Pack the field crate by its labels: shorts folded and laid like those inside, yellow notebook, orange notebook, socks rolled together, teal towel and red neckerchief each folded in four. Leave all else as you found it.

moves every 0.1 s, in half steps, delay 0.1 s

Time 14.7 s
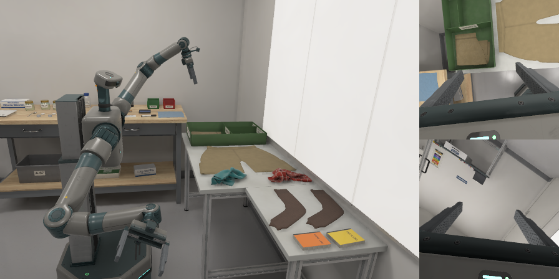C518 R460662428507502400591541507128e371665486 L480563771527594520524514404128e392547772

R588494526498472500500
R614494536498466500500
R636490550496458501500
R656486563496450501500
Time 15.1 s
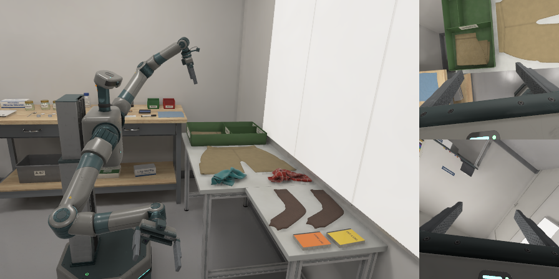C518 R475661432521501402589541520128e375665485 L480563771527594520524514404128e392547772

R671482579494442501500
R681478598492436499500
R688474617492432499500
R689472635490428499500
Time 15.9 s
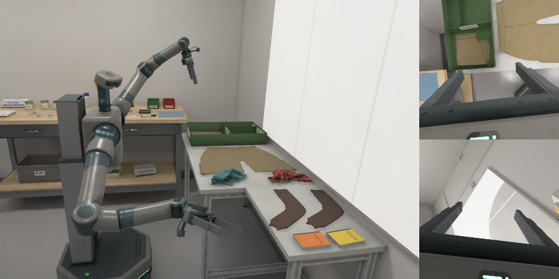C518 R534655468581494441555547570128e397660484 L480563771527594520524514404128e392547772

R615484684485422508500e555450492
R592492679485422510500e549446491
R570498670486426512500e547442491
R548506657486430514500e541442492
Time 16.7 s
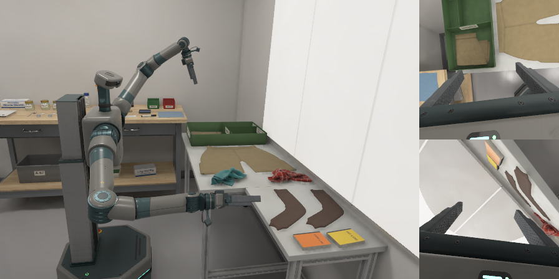C518 R559655520598503517485561578128e412644482 L480563771527594520524514404128e392547772

R474526570489454520500
R469526555489460520500
R467524541490466518500
R468522529492472515500
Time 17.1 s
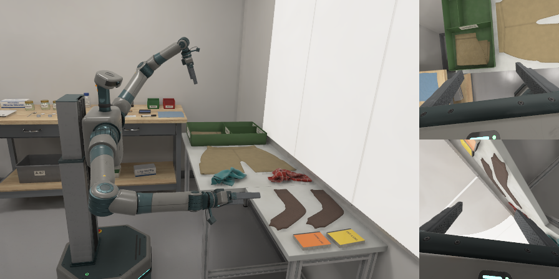C518 R556660532590516541459562567128e415636481 L480563771527594520524514404128e392547772

R469518521494478513500
R474514514495484511500
R479510509497488508500
hold
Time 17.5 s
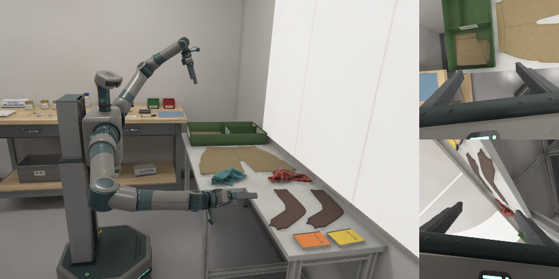C518 R552663535583524551447561559128e415631480 L480563771527594520524514404128e392547772

R492500503498496502500
hold
hold
hold
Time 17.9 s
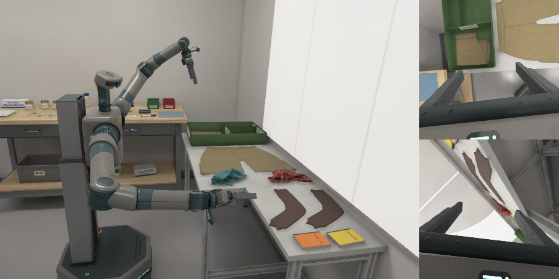C518 R551664536581526552444560557128e415630480 L480563771527594520524514404128e392547772

R496498501
hold
R496498503
R495496507500498500500
R492494515500496500500
R489494526500492498500
R487492538500488498500
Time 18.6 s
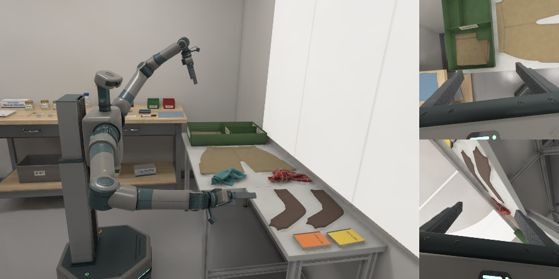C518 R551664537581526553443560556128e415630480 L480563771527594520524514404128e392547772

R485490549500486498500
R482486559500482498500
R476484570500478498500
R471484581499474496500
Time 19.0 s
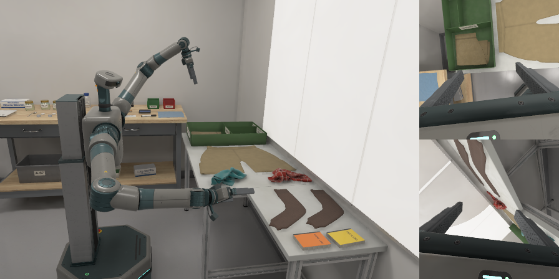C518 R549662545576525560440561551128e416631480 L480563771527594520524514404128e392547772

R466482590499472496500e522516511
R463480596497470496500e526512513
R456476603497466496500e530508514
R449474608495462495500e532512516
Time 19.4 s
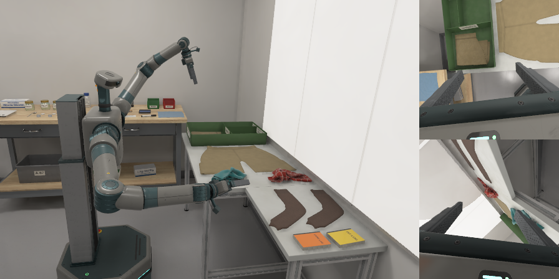C518 R544660560566524571433563540128e419633482 L480563771527594520524514404128e392547772

R443472611495460495500e535512517
R435472614493458493500e539512521
R429472615491456491500e544506522
R421472616489454491500e546506524
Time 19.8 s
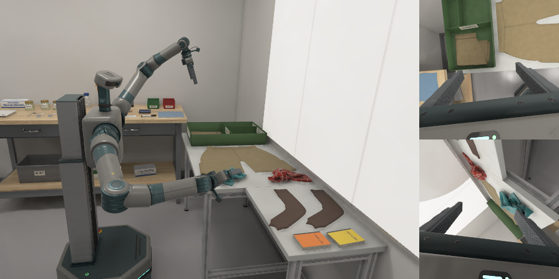C518 R535656578549525583428566523128e425635484 L480563771527594520524514404128e392547772

R417472611486452490500e548502526
R412472605484450490500e550498527
R407476600482450488500e553492529
R404478592480450487500e555488531
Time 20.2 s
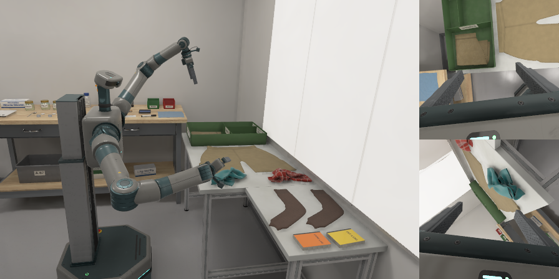C518 R522652597526530592429571497128e432635488 L480563771527594520524514404128e392547772

R401482583476450485500e555480531
R401486570473450484500e555476533
R403490560471450484500e558472536
R406494548469452482500e556466537
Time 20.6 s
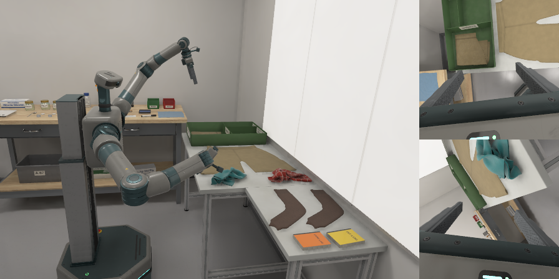C518 R506649611503541591440574469128e440632492 L480563771527594520524514404128e392547772

R412496535467452480500e553458535
R417500524465454481500e549456533
R425502511463458479500e547452536
R432504502461460479500e543448532
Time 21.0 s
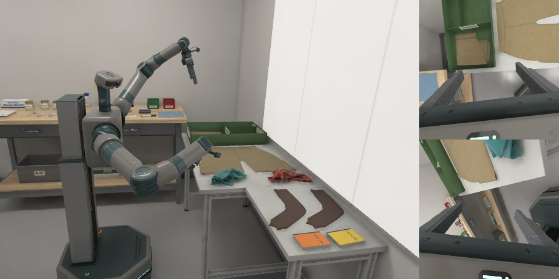C518 R491649617485558580460570441128e448625497 L480563771527594520524514404128e392547772

R440504490460464477500e541442535
R449502481460466477500e535440533
R458500474458468478500e533438534
R467498466458470478500e528438530
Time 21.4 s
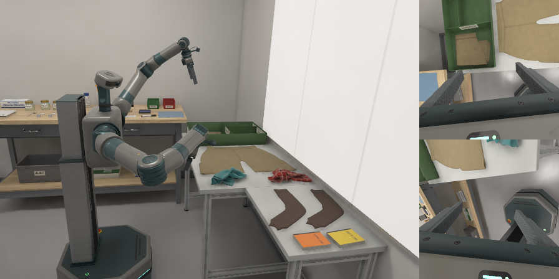C518 R481650615479579558486556418128e456613503 L480563771527594520524513404128e392547772

R475496463460474477500e525438531
R482494458461478479500e517438524
R486492458463480479500e516440526
R492488455465482481500e512442525
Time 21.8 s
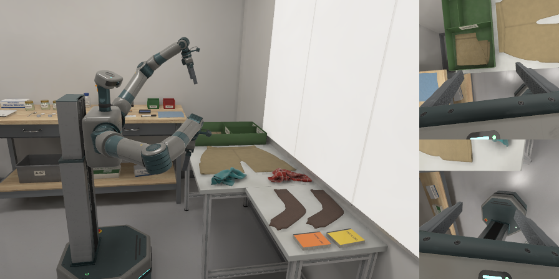C518 R478649609482592536504537407128e459603507 L480563771527594520524513404128e392547773

R496486456467484480500e509446523
R498484456469488482500e505448520
R500484460471490482500e505452520
R501482464473490484500e503454518
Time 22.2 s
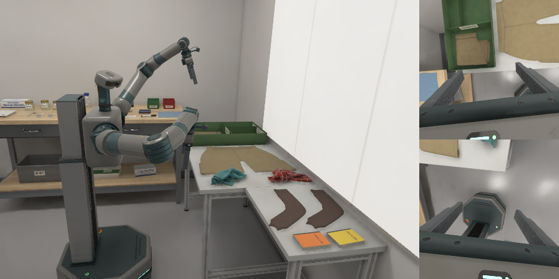C518 R477647602489598519513520403128e459596509 L480563771527594520524513404128e392547773

R501484465476492485500e502462516
R502484469480494489500e502470516
R503484475482496490500e502472512
R501486480487496492500
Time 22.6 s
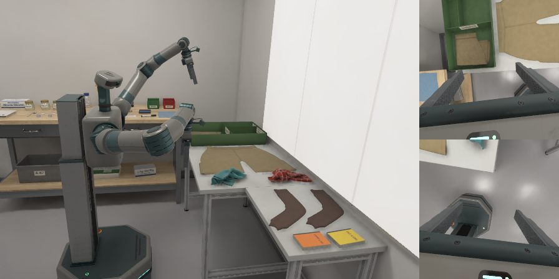C518 R478645597497600506519506402128e459590511 L480563771527594520524513404128e392547773

R500490486491498493500
R499494490
hold
hold
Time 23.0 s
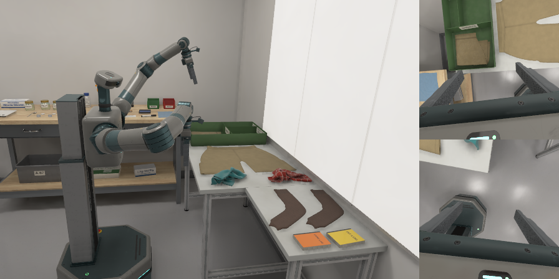C518 R478644595500600500520500402128e459587512 L480563771527594520524513404128e392547773

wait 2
R498498500
L496500499500496500500
L493508493502484498500
L490518489505470495500
L490524485507460493500
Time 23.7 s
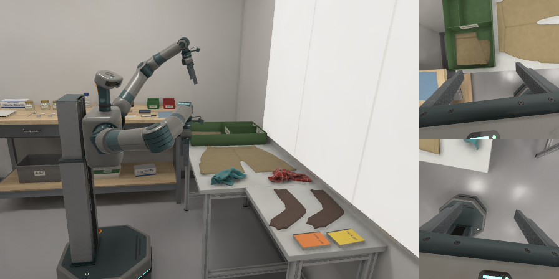C518 R478644595500600500520500402128e459587512 L479564770527594522529514405128e391547773

L488526486507454493500
L488526484507454493500
L488526484507454493500e504488487
L488526484509454493500
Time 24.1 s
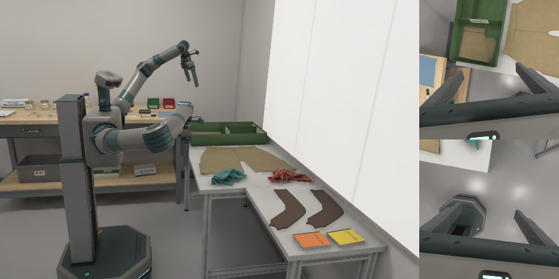C518 R478644594500600500520500402128e459587512 L478568768524592531550516415128e391546773

L488526484507454493500
L485528482507454493500
L486528484507454493500
L486528484507454493500
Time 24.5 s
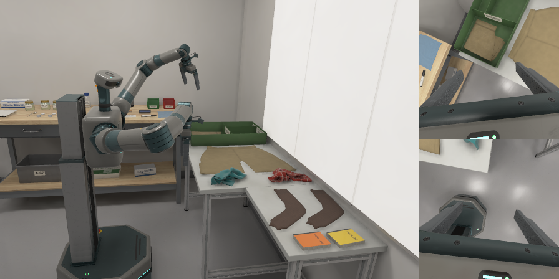C518 R478644594500600500520500402128e459587512 L476573766518589541571517432128e392544770

L486528484507454493500e521486475
L485528482507454493500
L485526482507454493500
L483526482507454493500
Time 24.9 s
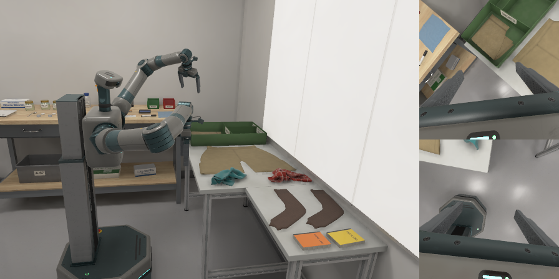C518 R478644594500600500520500402128e459587512 L474578763510587549587516454128e394542767

L483528482507454495500
L485528482507454493500
L485526480507454493500
L483526480509454493500
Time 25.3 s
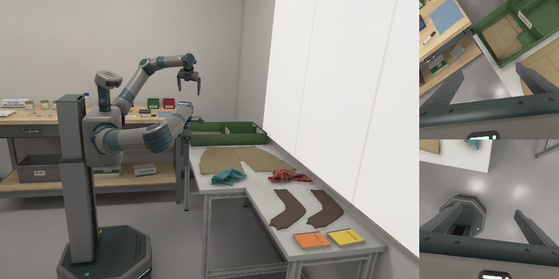C518 R478644594500600500520500402128e459587512 L472582760499584554597514480128e398541763

L485524482507458495500
L488518488505472495500
hold
hold
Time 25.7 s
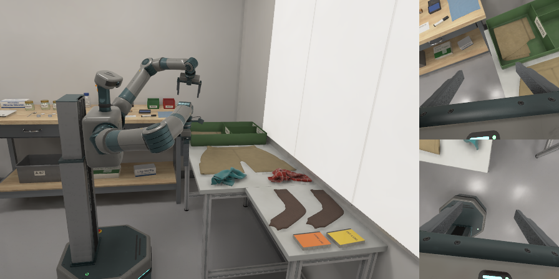C518 R478644594500600500520500402128e459587512 L470587757489582556599510504128e402540759

L496498501500498500500
Le503496494
hold
hold
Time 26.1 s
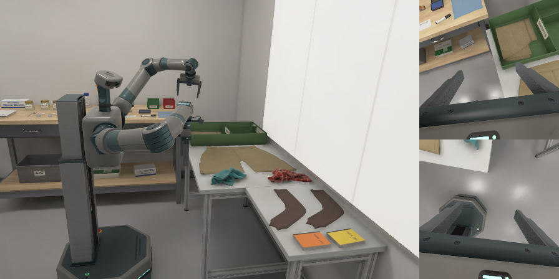C518 R478644594500600500520500402128e459587512 L470587757488582556599510506128e403540759

hold
L497504496498502500500
L503522481492514503500
L509544462487528506500
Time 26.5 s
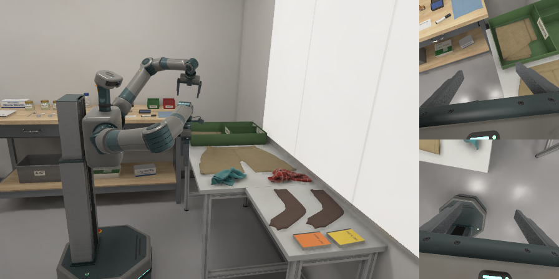C518 R478644594500600500520500402128e459587512 L470587756488582556599510506128e402539759

L515560449483538508500
L516568443483540508500
L516568441481542509500
L516570441481542509500e520528515
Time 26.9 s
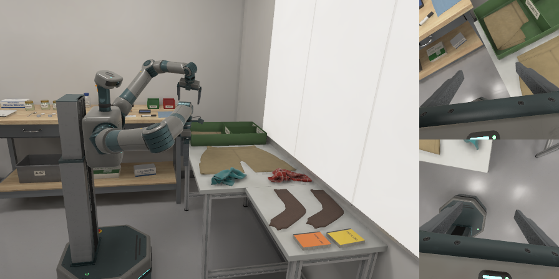C518 R478644594500600500520500402128e459587512 L473597748495586550598515484128e404543761

L516568439481542509500e522528513
L516570439481542509500e524530513
L514568440479542509500e528534514
L514570440479542511500e530536514
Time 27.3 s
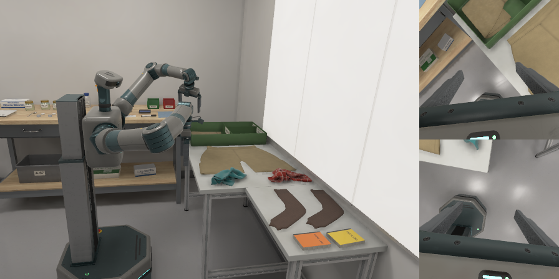C518 R478644594500600500520500402128e459587512 L476609738502591542590517460128e407547763

L514568440479542511500
L514568440481542509500
L513568438481542509500
L514568440481542509500
